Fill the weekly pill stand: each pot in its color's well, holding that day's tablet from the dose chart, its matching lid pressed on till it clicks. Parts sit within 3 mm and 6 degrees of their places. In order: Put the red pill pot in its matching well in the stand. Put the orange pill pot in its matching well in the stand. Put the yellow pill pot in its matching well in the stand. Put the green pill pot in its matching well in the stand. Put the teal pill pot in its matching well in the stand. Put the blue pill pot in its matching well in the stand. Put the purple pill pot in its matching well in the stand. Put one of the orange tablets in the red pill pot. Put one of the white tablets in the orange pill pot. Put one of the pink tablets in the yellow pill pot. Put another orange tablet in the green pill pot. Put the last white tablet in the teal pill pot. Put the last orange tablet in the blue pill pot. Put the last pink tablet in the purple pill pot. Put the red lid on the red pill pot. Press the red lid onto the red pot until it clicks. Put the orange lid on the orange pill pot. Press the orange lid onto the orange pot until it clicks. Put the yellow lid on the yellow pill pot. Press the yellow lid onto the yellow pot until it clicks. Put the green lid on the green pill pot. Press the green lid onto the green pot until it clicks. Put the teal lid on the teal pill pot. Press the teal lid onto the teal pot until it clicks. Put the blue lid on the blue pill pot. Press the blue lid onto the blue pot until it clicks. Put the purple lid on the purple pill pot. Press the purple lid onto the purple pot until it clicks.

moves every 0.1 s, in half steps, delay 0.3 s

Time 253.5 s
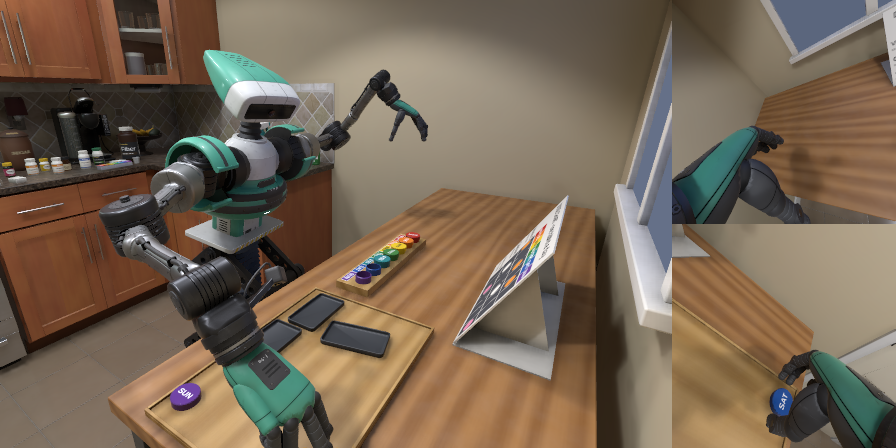C520 R487601329500600501584500446050t515514625i523579625m506579625r490540566l479539559e414555406 L565538584500600500400500501096t515512623i521394624m504394625r487393622l472396602e501541639

hold
hold
hold
hold
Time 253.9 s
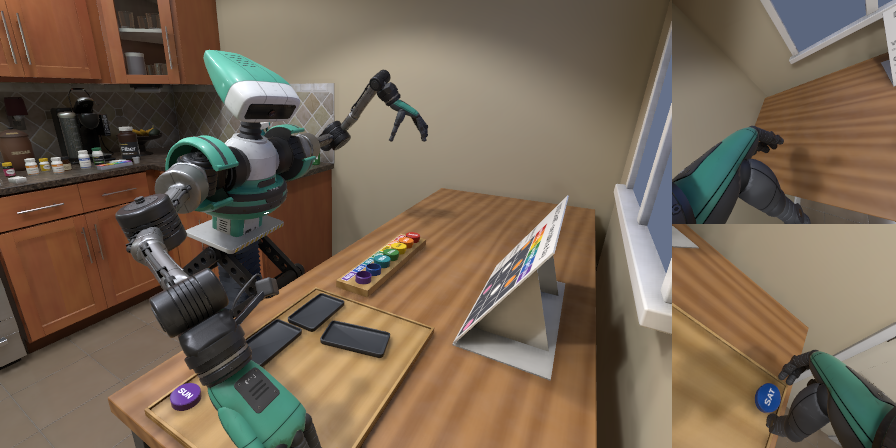C520 R486601326500600500584500446050t515514625i523579625m506579625r490540566l479539559e418555406 L565538584500600500400500501096t515512623i521394624m504394625r487393622l472396602e501541639

hold
R500514504
R503530508
R501534506
R502530503t500504500i500497500m500498500
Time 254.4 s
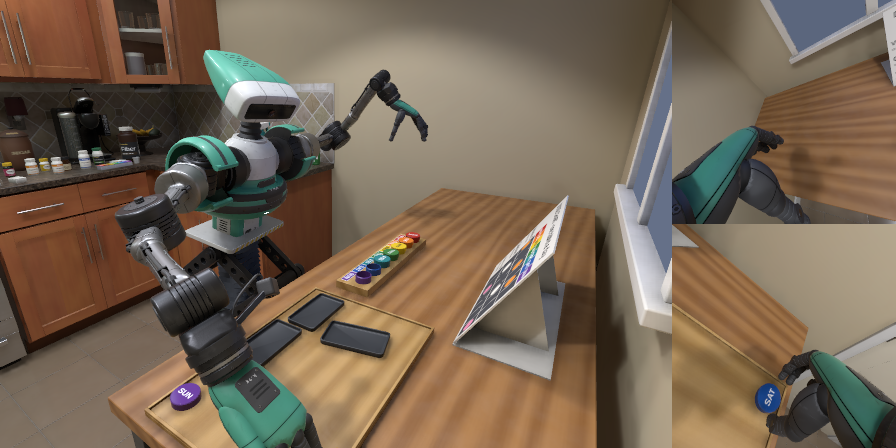C520 R486601326500600500584500446050t515515625i523579625m506579625r490540566l479539559e417555406 L565538584500600500400500501096t515512623i521394624m504394625r487393622l472396602e501541639

R501522502t500510500i500492500m500492500
R500514500t500512500i500488500m500488500
R499508498t500502499i500499500m500498500
Rt500508498i500500499m500500499r500500499
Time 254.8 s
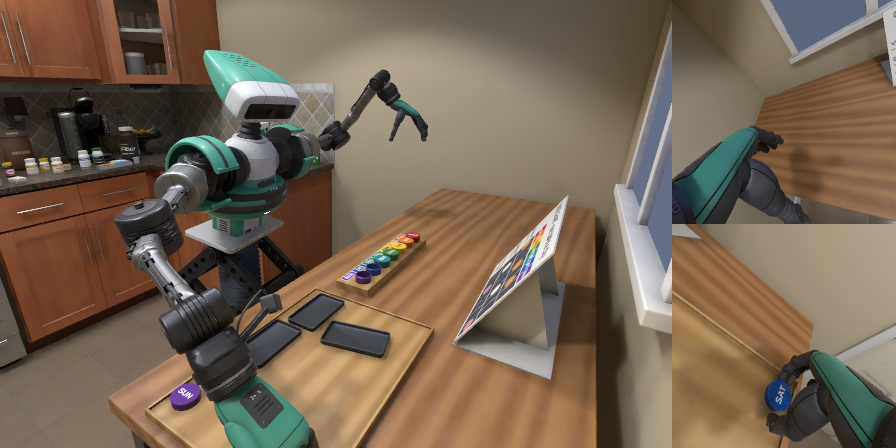C520 R486608327500600500584500446047t515516625i523577625m506578625r490540566l479539559e416558407 L565538584500600500400500501096t515512623i521394624m504394625r487393622l472396602e501541639

Rt500514497i499498499m500498498r500500497l500500497
Rt501517497i499495499m500496499
R500502500t501515498m500495499r500500497l501500497
R501480502i499494499m500494499r500500497l501501498
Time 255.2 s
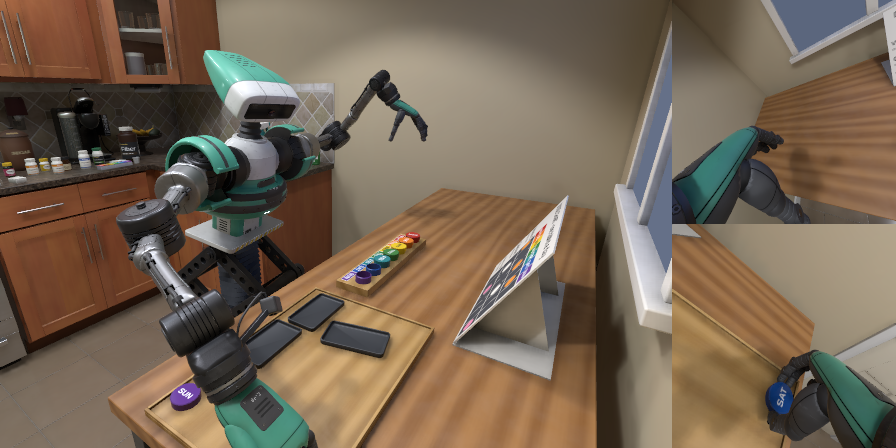C520 R486609327500600500584500445040t515518624i524573625m506574625r490540566l479539559e417558407 L565538585500600500400500501096t515512623i521394624m504394625r487393622l472396602e501541639

R503450508m500493498r500500497l501501498
R510430534t501509499i500495500m500495499r500500497l500500498e460472497
R516432568r500500497l500500498
R521454590i500495499l500500498
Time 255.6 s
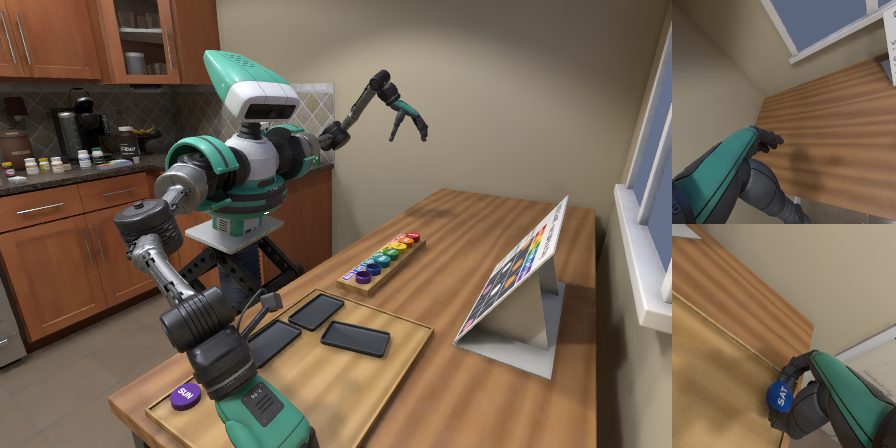C520 R486606328500600500584500446038t515521624i523573625m506574625r490540562l479540555e416558407 L565538584500600500400500501096t515512623i521394624m504394625r487393622l472396602e501541639

R526480602t501512498i499494499m500494499r500501498l500501498
R529498607t501513497m500494498
R530500608t501514497i499494499m500493498r499501499l500501499
R529500610501500502500r499501499l500501499
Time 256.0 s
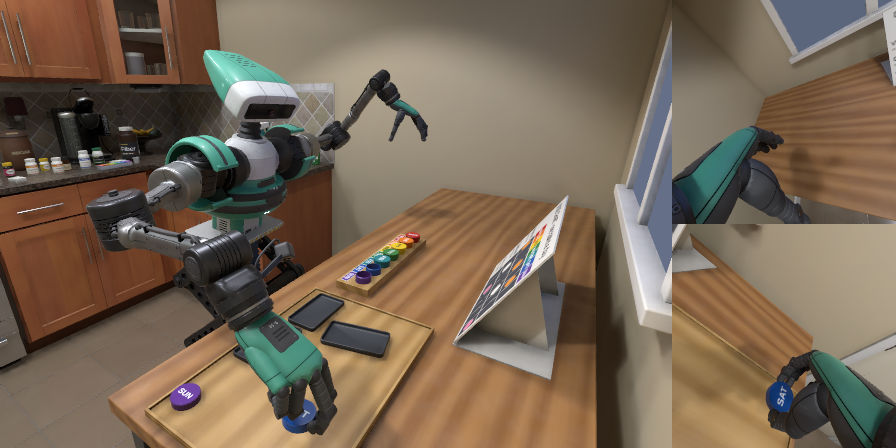C520 R491594346500600499584499446038t515520625i524573625m506574625r491540558l479540553e402552407 L565538584500600500400500501096t515512623i521394624m504394625r487393622l472396602e501541639

R529500610
R529500610r500501499
R528500608
R529502607
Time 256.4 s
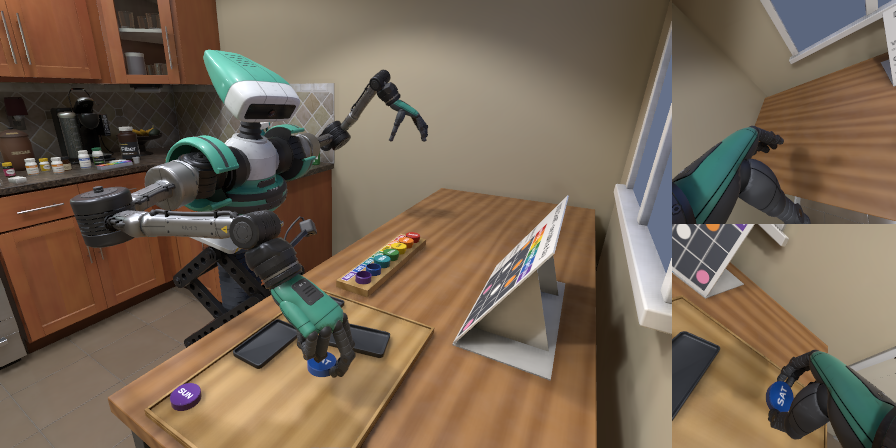C520 R497594366500600499584500445038t516521624i524573625m507574625r490541557l478542551e397551408 L565538584500600500400500501096t515512623i521394624m504394625r487393622l472396602e501541639

R530504608r500502499
R530504608500502500500e530504495
R529504607e535506495
R529504607e545512496
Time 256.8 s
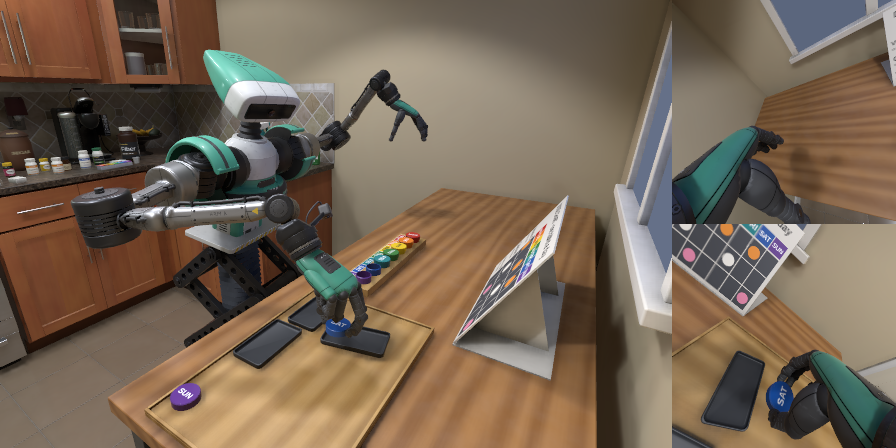C520 R504595393500600500584500446038t516521624i524573625m507574625r490542556l478542551e398552407 L565538584500600500400500501096t515512623i521394624m504394625r487393622l472396602e501541639

R528506608e552512496
R528506608e560514498
R529506607
R530506608
